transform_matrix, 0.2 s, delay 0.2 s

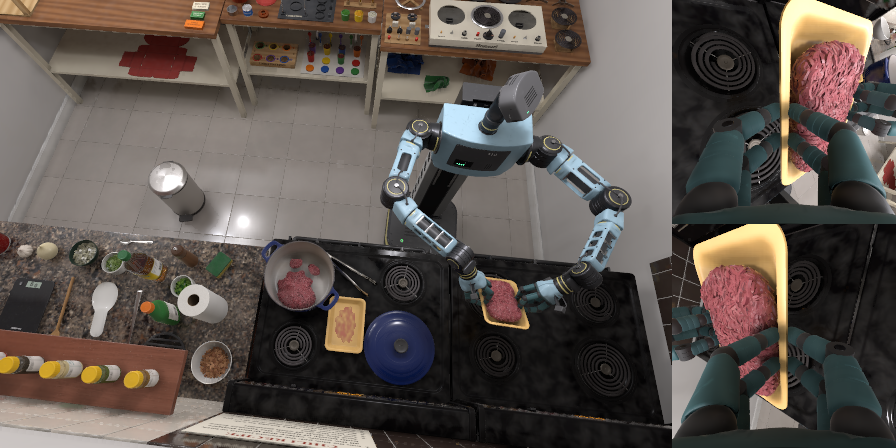R 628 58 213, 38 57 -73, 27 -82 -50, 2, tips 19 -10 129, 19 8 130, -19 8 130, -19 -10 130. L 627 195 214, 39 -58 -72, -27 -82 51, 2, tips 19 10 130, 19 -8 130, -19 -8 130, -19 10 130. Base. Camera 926 -402 1490, -36 -6 -93, -16 99 -1
right matrix: 0.883 0.273 0.382 0.628 0.006 -0.819 0.573 0.058 0.469 -0.504 -0.725 0.213; gripper: 0.002; thumb: 0.019 -0.010 0.129; index: 0.019 0.008 0.130; middle: -0.019 0.008 0.130; ring: -0.019 -0.010 0.130
left matrix: 0.883 -0.270 0.385 0.627 0.001 -0.818 -0.576 0.195 0.470 0.508 -0.721 0.214; gripper: 0.002; thumb: 0.019 0.010 0.130; index: 0.019 -0.008 0.130; middle: -0.019 -0.008 0.130; ring: -0.019 0.010 0.130
base: 0.000 0.000 0.000

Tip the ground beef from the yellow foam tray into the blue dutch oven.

right matrix: 0.883 0.271 0.383 0.627 0.004 -0.820 0.572 0.056 0.470 -0.504 -0.725 0.214; gripper: 0.000; thumb: 0.019 0.008 0.120; index: 0.019 -0.020 0.112; middle: -0.019 -0.020 0.112; ring: -0.019 0.019 0.112
left matrix: 0.882 -0.270 0.386 0.626 0.000 -0.819 -0.573 0.194 0.471 0.506 -0.723 0.215; gripper: 0.000; thumb: 0.019 -0.009 0.119; index: 0.019 0.020 0.112; middle: -0.019 0.020 0.112; ring: -0.019 -0.020 0.112
base: -0.003 -0.011 -0.014
